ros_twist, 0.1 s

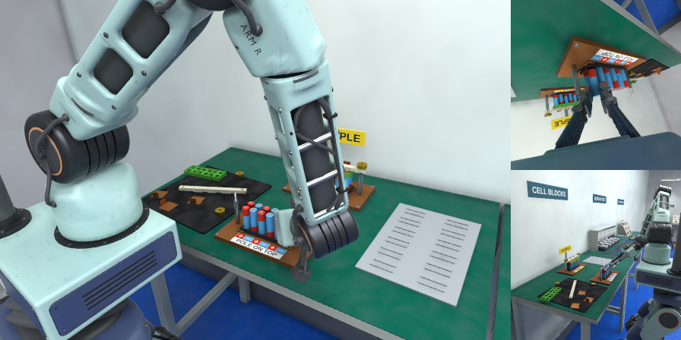R 340 -160 864, 57 62 -53, -74 68 0, 16. Base. Camera -180 -523 1300, 68 59 -44, 63 -78 -6

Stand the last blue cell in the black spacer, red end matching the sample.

twist: {linear: {x: 0.000, y: 0.001, z: -0.026}, angular: {x: 0.00, y: 0.00, z: 0.00}}
gripper: {position: 0.000}
cmd_vel: {linear: {x: 0.000, y: 0.000}, angular: {z: 0.00}}
